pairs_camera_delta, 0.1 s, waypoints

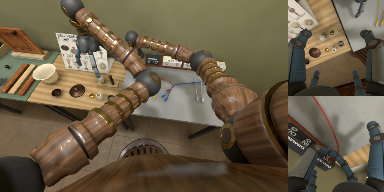R -63 -266 960, 3 28 96, -99 -10 6, 0, tips 0 -9 163, 126 0 171, 1 10 163, -126 0 171. L -275 -209 695, 0 48 88, 98 -16 9, 195, tips 0 110 179, 110 0 179, 0 -110 179, -110 0 179. Base. Camera 800, 0 -47 -88

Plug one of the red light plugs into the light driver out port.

R: position x=-9 y=-4 z=+28 rotation rx=+0.7 ry=+0.1 rz=+0.4 thumb thumb_x=+0 thumb_y=+3 thumb_z=-2 index index_x=+0 index_y=+0 index_z=+0 middle middle_x=+0 middle_y=-4 middle_z=-3 ring ring_x=+0 ring_y=+0 ring_z=+0 | L: position x=+0 y=+0 z=+0 rotation rx=+0.0 ry=+0.1 rz=+0.0 | base forward=+0 left=-1 turn_left=+0.0
